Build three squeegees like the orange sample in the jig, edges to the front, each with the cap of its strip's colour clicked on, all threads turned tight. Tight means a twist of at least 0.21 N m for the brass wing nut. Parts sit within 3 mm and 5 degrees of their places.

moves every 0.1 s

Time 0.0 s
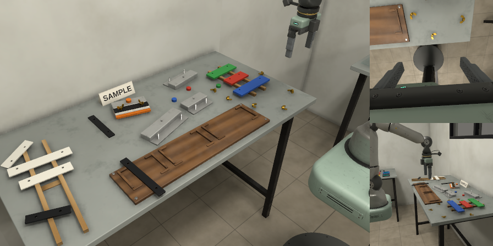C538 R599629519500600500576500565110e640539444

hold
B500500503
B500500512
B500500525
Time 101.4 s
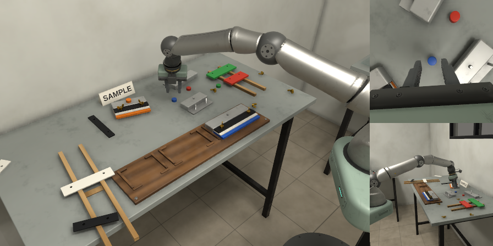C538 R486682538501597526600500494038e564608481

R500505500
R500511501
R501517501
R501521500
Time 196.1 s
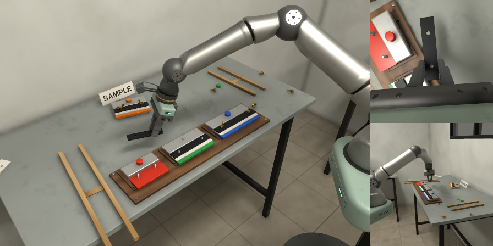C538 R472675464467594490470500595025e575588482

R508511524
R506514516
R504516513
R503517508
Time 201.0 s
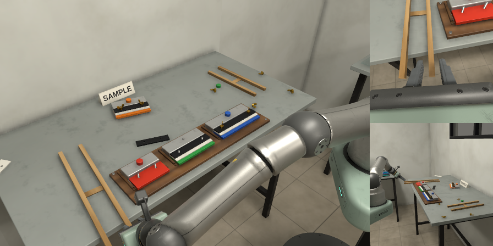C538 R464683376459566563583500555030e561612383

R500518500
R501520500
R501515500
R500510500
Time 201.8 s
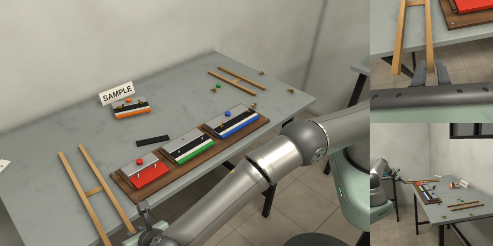C538 R464691376458565563583500555013e560617382

R500500500500500500500
hold
hold
R500500500500499500500
R499500500500498500500
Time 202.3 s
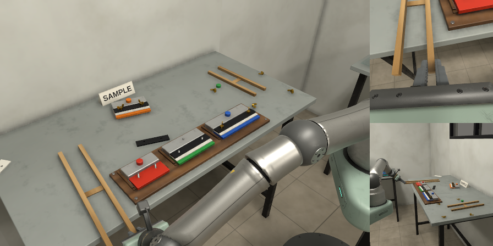C538 R464691376458566563583500556013e560616382

R497500501500495500500
R495500501500492500500
R495500501500490500500
R494500501500489500500e502483507
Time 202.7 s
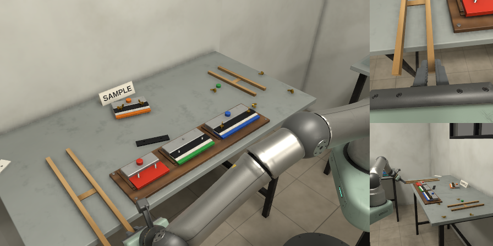C538 R463691377451566557576500565013e561611383

R494500502500488500500e500484508
R494500502500488500500e501485507
R494500501500488500500
R494500501500488500500
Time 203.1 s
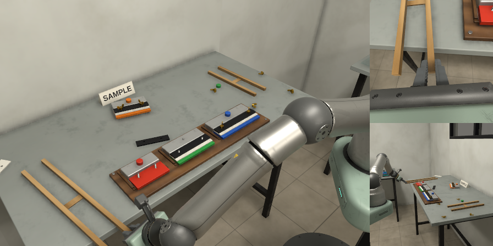C538 R460691377442566547563500578013e562604387

R494500501500489500500
R494500501501489501500
R494500501500488501500
R494500501500488500500
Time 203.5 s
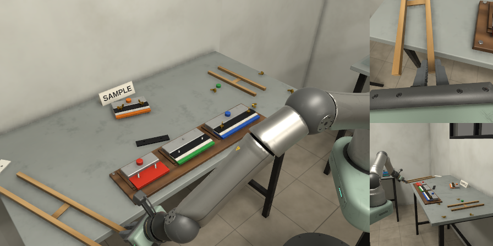C538 R457691377434566536547500588013e563599389

R494500502500489500500
R495500501500489500500
R496500500500490500500
R496500501500492501500
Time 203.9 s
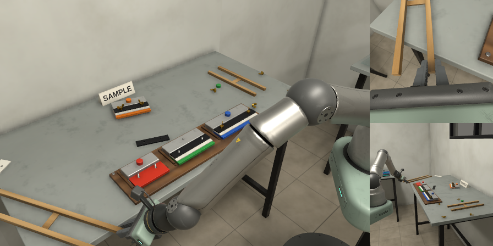C538 R455691378429566524532500595013e563596391

R497500500500495501500
R498500500500497500500
hold
hold
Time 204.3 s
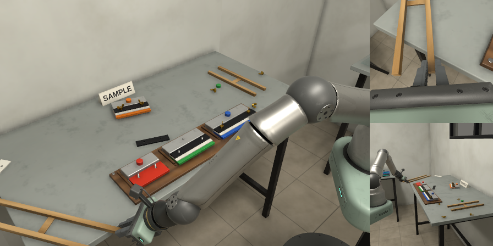C538 R454691378427566519526500597013e563595392

hold
R498500501
R496500502
R493500505500499500500
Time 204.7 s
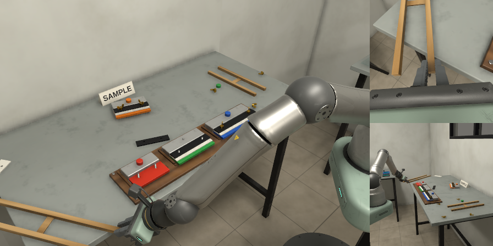C538 R453691379427566519526500597013e562596392

R489500507
R485500510500498501500
R483500511500498501500
R480500514500498500500
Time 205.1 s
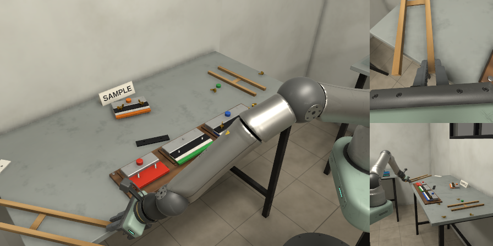C538 R446691383427566517523500597013e559598396

R478500514500498500500
R479499514500498501500
R481499512500498501500
R484499510
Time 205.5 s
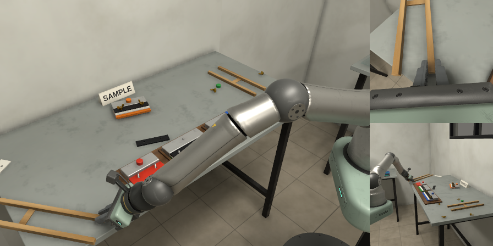C538 R438691389427566515520500598013e555604404

R486500507
R490500503500502501500
R494499501500505501500
R497499498500506501500
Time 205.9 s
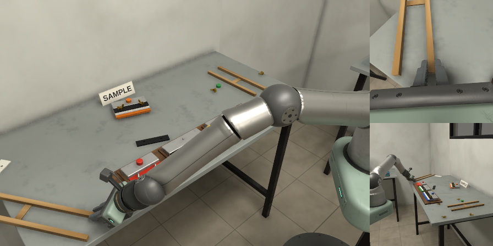C538 R434691391427566519525500597013e552609406

R499499496500506501500
R499500497500506501500
R499500497500506501500
R498499496500506500500
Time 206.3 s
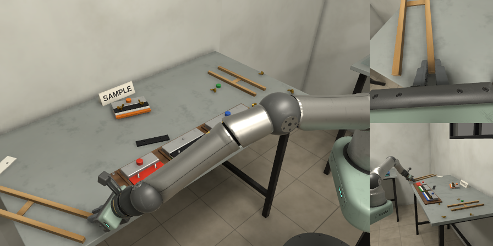C538 R434691389429566525534500594013e552613403

R498499496501506500500
R498500497501506501500
R498500497500506501500
R497500498500506500500
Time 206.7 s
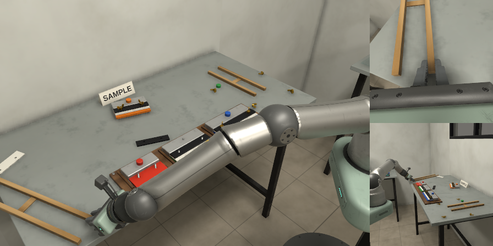C538 R433691388432566532543500590013e552619400

R497500497500505500500
R499500498500504501500
R500500499
R499500500500501500500
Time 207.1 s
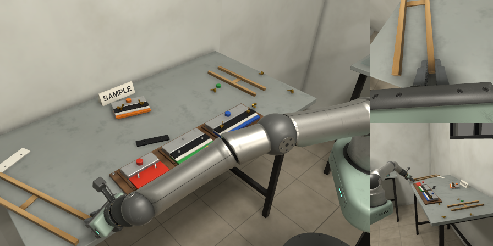C538 R432691387434566536547500588013e551625399

hold
hold
hold
R501500500500501500500
R503500501500502500500
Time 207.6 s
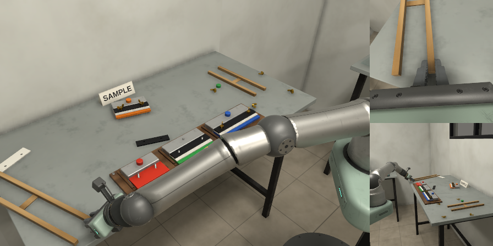C538 R432691387434566536548500588013e551626399

R505499503500504500500
R507499504500506501500
R508500505500508501500
R509500505501508500500
